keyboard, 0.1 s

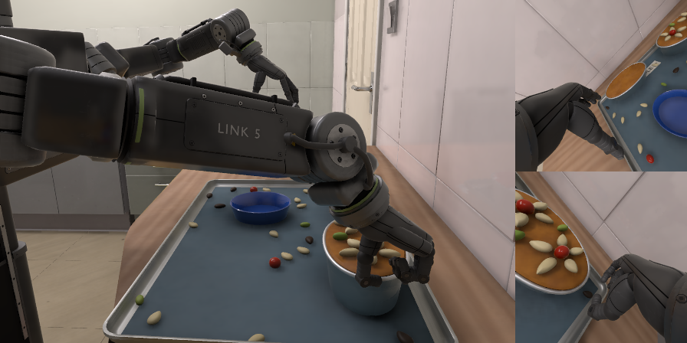R 155 273 430, -1 100 0, 99 1 13, 14, tips 14 20 90, 15 56 91, 5 36 62, -8 34 55, -18 33 50. L 31 119 957, 0 100 0, -98 0 19, 81, tips 13 10 103, 18 -89 104, 3 -90 105, -11 -90 102, -24 -88 86. Base. Camera 1273, -1 28 96, 100 2 0

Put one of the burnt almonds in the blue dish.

R> d2 f8 s2 q1 x1 ring 0 -1 1 little 1 0 1
